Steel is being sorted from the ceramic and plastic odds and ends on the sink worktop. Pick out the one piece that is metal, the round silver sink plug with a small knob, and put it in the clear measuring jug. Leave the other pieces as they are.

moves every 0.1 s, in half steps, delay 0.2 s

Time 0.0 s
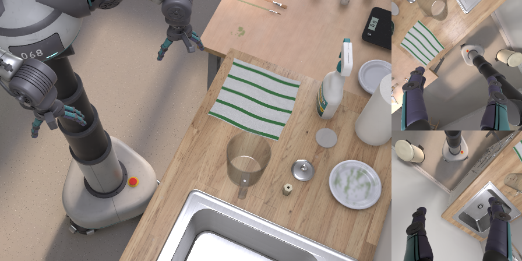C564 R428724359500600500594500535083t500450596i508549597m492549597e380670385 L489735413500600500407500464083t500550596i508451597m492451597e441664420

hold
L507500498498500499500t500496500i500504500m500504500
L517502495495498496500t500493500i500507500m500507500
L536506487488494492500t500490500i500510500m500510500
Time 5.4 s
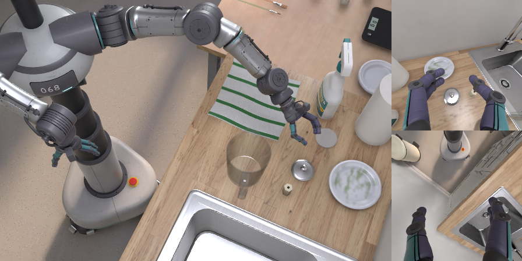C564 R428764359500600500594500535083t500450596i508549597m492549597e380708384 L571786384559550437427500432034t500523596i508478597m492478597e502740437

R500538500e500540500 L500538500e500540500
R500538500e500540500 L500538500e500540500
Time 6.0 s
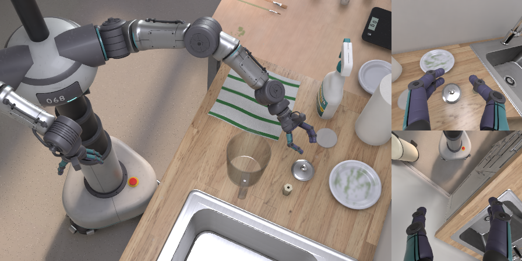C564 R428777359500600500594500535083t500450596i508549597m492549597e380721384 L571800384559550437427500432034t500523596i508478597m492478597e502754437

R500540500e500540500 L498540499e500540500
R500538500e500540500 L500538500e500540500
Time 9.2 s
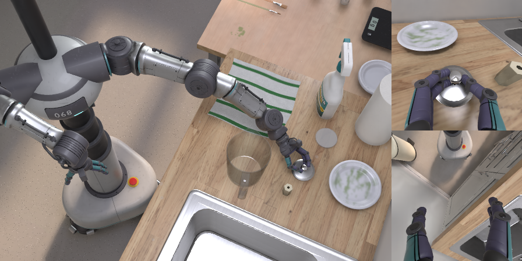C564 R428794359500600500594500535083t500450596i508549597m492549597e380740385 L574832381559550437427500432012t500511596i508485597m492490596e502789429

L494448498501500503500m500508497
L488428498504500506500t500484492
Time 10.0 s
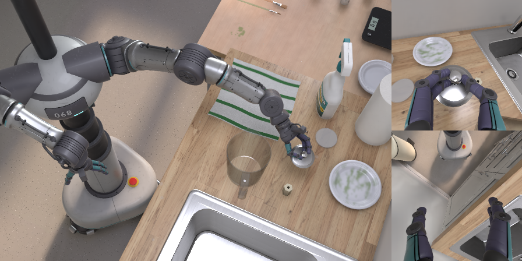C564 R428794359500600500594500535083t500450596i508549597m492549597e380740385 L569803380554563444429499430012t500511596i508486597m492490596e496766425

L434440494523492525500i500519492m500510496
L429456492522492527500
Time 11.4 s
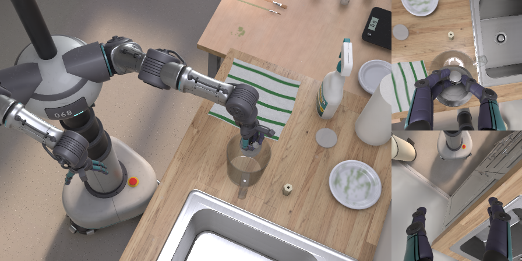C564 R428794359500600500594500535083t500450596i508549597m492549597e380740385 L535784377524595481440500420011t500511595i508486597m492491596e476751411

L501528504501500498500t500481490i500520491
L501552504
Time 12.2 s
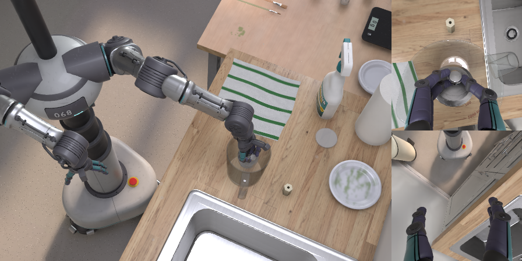C564 R428794359500600500594500535083t500450596i508549597m492549597e380740385 L535807378525595482440500420011t500511596i508486597m492491596e474753407

L500568500
L499548502
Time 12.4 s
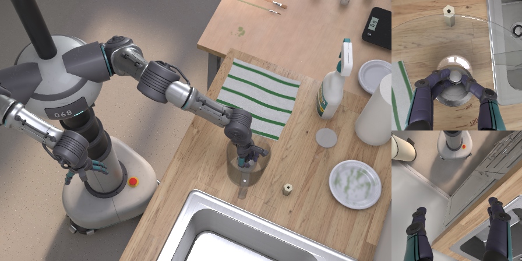C564 R428794359500600500594500535083t500450596i508549597m492549597e380740385 L535814378525595482440500420011t500511596i508486597m492491596e475756405

L499530502
L500514500
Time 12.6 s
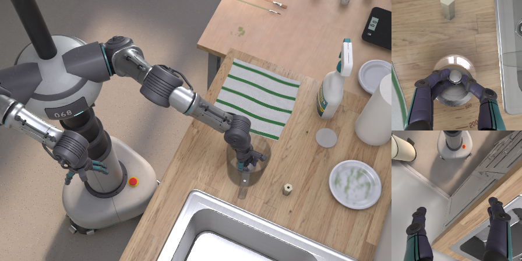C564 R428794359500600500594500535083t500450596i508549597m492549597e380740385 L535824378525595482440501420011t500511596i508486597m492491596e477759404

hold
hold
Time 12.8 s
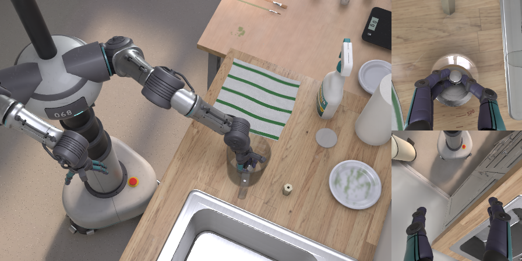C564 R428794359500600500594500535083t500450596i508549597m492549597e380740385 L535826378525595482440500420011t500511596i508486597m492491596e477761404

Lt500486493i500516494m500507498
L500496500t500495498i500506498m500502499
Lt500501500i500499500m500499500
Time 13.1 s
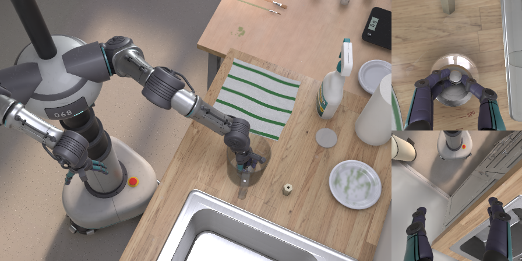C564 R428794359500600500594500535083t500450596i508549597m492549597e380740385 L535826378525595482440500420011t500511596i508486597m492491596e478761404

hold
Li500499500m500499500
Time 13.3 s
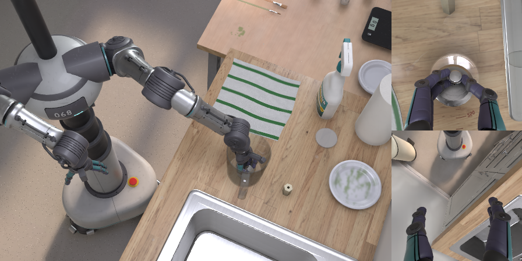C564 R428794359500600500594500535083t500450596i508549597m492549597e380740385 L535826378525595482440500420012t500511596i508486597m492490596e478761404

L500496500t500501500i500499500m500499500
L499486502t500503500i500497500m500497500
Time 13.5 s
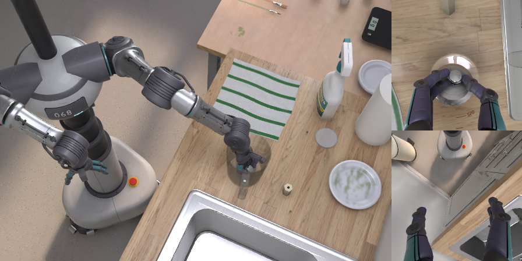C564 R428794359500600500594500535083t500450596i508549597m492549597e380740385 L535826378525595482440500420014t500512596i508484597m492490596e478761404

L497472501t500508500i500494500m500492500
L498448499t500507500i500495500
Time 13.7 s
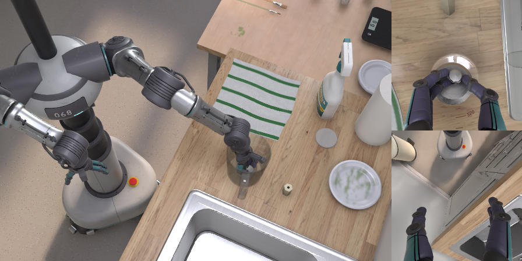C564 R428794359500600500594500535083t500450596i508549597m492549597e380740385 L535826378525595482440500420015t500513596i508484597m492489596e478761404

L500422500i500498500m500494501
L499406502i500501500
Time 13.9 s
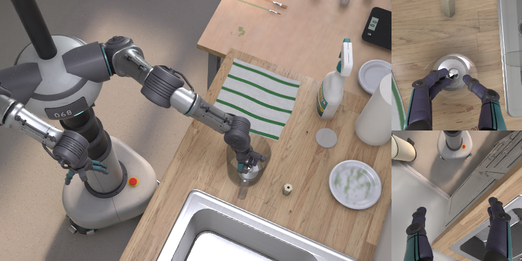C564 R428794359500600500594500535083t500450596i508549597m492549597e380740385 L535823378525595482440500420020t500515596i508481597m492487596e477760405

L499398502
L497396501
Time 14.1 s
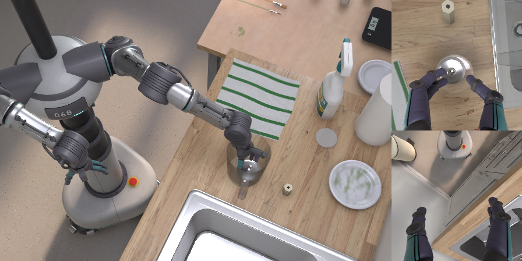C564 R428794359500600500594500535083t500450596i508549597m492549597e380740385 L535815378525595482440500420028t500520596i508479597m492482596e475756406

L497398503
L488406511
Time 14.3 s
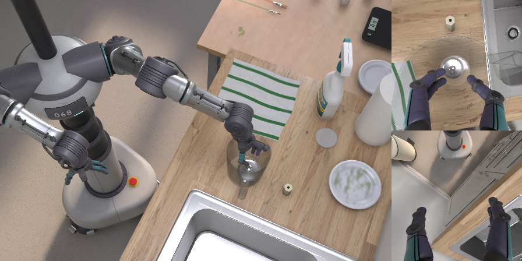C564 R428794359500600500594500535083t500450596i508549597m492549597e380740385 L535804378525595482440500420029t500520596i508480597m492481597e474753407

L482418515
L483442513
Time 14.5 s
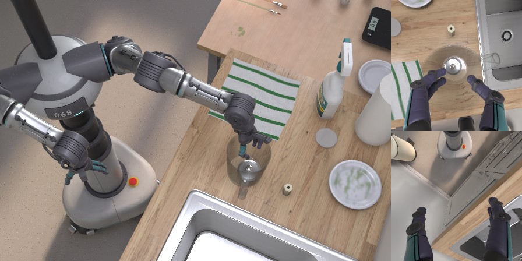C564 R428794359500600500594500535083t500450596i508549597m492549597e380740385 L534795378525595482440500420029t500520596i508480597m492480597e473750409

L488466509
L494484504
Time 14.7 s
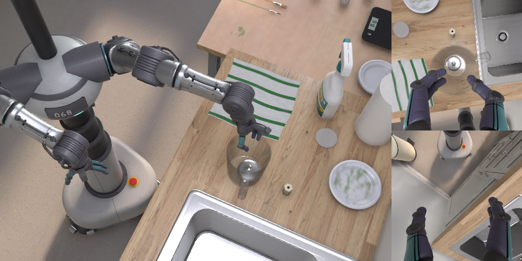C564 R428794359500600500594500535083t500450596i508549597m492549597e380740385 L533785379525595482440500420029t500520596i508480597m492480597e472747412

hold
hold
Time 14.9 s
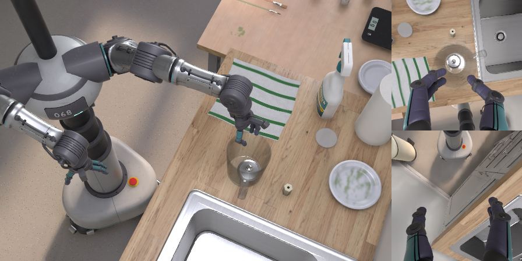C564 R428794359500600500594500535083t500450596i508549597m492549597e380740385 L531780381525595482440500420029t500520596i508480597m492480597e471746413

hold
hold
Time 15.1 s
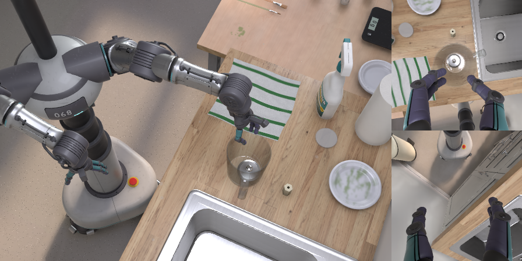C564 R428794359500600500594500535083t500450596i508549597m492549597e380740385 L531779381525595482440500420029t500520596i508480597m492480597e470745413

hold
hold
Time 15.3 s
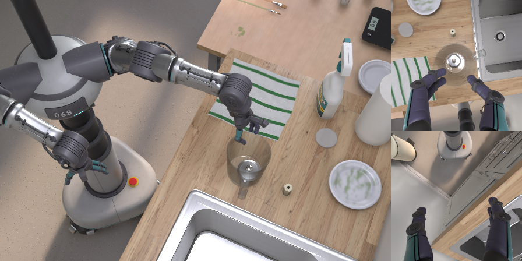C564 R428794359500600500594500535083t500450596i508549597m492549597e380740385 L531779381525595482440500420029t500520596i508480597m492480597e470745413

hold
hold
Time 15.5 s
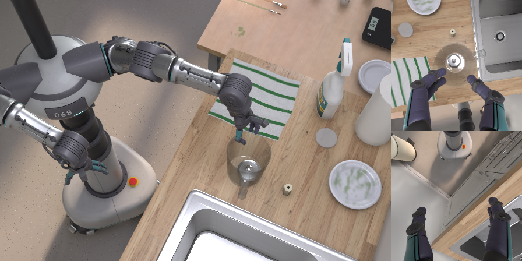C564 R428794359500600500594500535083t500450596i508549597m492549597e380740385 L531779381525595482440500420029t500520596i508480597m492480597e470745413

hold
hold
